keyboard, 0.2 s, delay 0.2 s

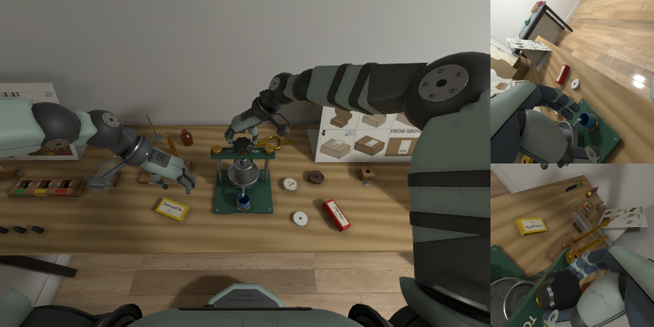R -7 460 406, 0 100 0, -100 0 0, 48, tips 13 9 105, 20 70 105, 5 70 105, -8 34 55. L -168 445 249, 0 100 0, -100 0 10, 46, tips 12 -10 104, 20 -68 105, 5 -69 105, -8 -34 55. Base. Head 0 54. Camera 695, 0 81 58, 100 0 0

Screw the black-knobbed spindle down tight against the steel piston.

R> d1 e22 x17 thumb 0 -1 0 index 0 -1 -1 middle 0 -2 0 L> x1
